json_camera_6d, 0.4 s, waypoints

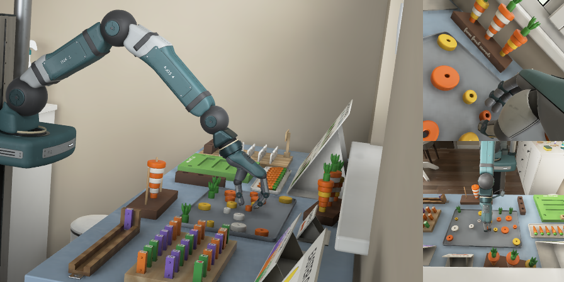R 100 162 1876, -10 98 18, 96 15 -25, 24, tips 15 28 124, 24 67 126, 6 66 125. Base. Camera 515, 10 -98 -18
{"arm": {"position": [0.100, 0.162, 1.876], "rotation": [0.272, -0.148, 0.951, 0.957, 0.146, -0.251], "gripper": 0.024, "thumb": [0.015, 0.028, 0.124], "index": [0.024, 0.067, 0.126], "middle": [0.006, 0.066, 0.125]}, "base": [0.000, 0.000, 0.000]}

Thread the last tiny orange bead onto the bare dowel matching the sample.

{"arm": {"position": [0.099, 0.169, 1.877], "rotation": [0.289, -0.148, 0.946, 0.952, 0.146, -0.268], "gripper": 0.022, "thumb": [0.015, 0.030, 0.124], "index": [0.024, 0.064, 0.126], "middle": [0.006, 0.064, 0.125]}, "base": [0.000, 0.000, 0.000]}
